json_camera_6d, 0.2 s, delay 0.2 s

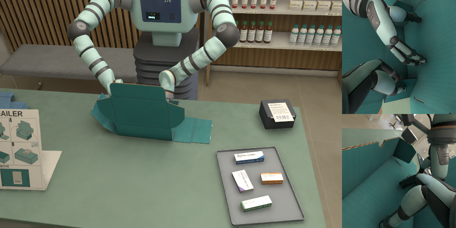R -117 40 1396, 6 78 62, 96 12 -25, 81, tips 13 -11 102, 18 90 104, 3 90 106. L -31 53 1328, 33 91 26, 80 -42 43, 0, tips 11 -33 104, 17 -42 105, 4 -43 105. Base. Camera 967, -4 -75 -67
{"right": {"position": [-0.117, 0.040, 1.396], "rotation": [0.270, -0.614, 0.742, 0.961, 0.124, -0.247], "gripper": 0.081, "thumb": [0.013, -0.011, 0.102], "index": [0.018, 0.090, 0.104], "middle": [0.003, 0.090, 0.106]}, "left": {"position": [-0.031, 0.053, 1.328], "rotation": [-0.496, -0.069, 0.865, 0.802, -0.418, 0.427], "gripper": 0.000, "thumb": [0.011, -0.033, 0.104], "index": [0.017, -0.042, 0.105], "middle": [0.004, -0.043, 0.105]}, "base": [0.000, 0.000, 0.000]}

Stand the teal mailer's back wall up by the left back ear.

{"right": {"position": [-0.118, 0.047, 1.403], "rotation": [0.277, -0.618, 0.736, 0.960, 0.141, -0.243], "gripper": 0.073, "thumb": [0.014, -0.006, 0.103], "index": [0.018, 0.090, 0.105], "middle": [0.001, 0.082, 0.108]}, "left": {"position": [-0.032, 0.063, 1.338], "rotation": [-0.499, -0.076, 0.863, 0.801, -0.420, 0.426], "gripper": 0.000, "thumb": [0.021, -0.070, 0.080], "index": [0.016, -0.021, 0.092], "middle": [0.005, -0.029, 0.098]}, "base": [0.000, 0.000, 0.000]}
